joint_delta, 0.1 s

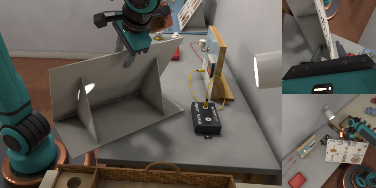R joints 16 -11 111 18 104 -53, 459 -49 245, -30 40 -87, -52 69 50, 43. Camera 551 -657 515, -6 84 -54, 100 7 0

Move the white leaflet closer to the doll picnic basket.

R500500500500501500465
